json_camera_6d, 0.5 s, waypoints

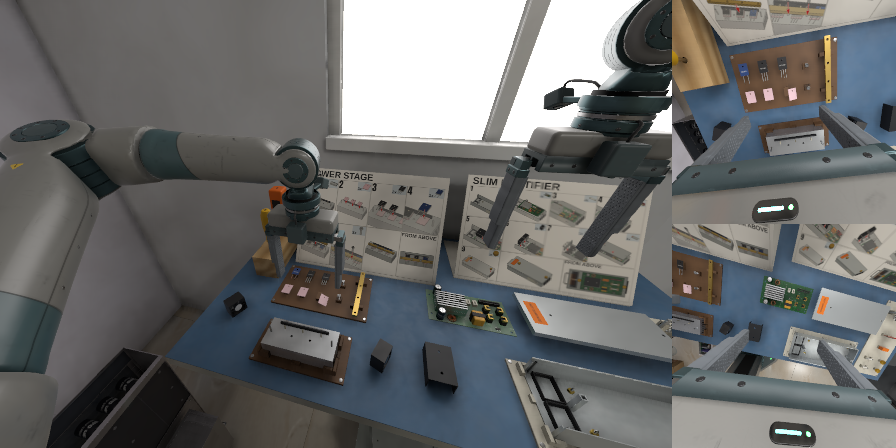R 320 29 353, 0 85 52, 99 8 -13, 128. L -62 118 512, 0 85 53, 97 13 -21, 128. Base. Camera 483, 0 -85 -53
{"right": {"position": [0.320, 0.029, 0.353], "rotation": [0.147, -0.518, 0.842, 0.989, 0.077, -0.125], "gripper": 0.128}, "left": {"position": [-0.062, 0.118, 0.512], "rotation": [0.248, -0.511, 0.823, 0.969, 0.129, -0.212], "gripper": 0.128}, "base": [0.000, 0.000, 0.000]}

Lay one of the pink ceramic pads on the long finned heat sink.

{"right": {"position": [0.320, 0.029, 0.353], "rotation": [0.147, -0.519, 0.842, 0.989, 0.077, -0.125], "gripper": 0.128}, "left": {"position": [-0.081, 0.135, 0.555], "rotation": [0.240, -0.511, 0.825, 0.971, 0.126, -0.205], "gripper": 0.079}, "base": [0.000, 0.000, 0.000]}
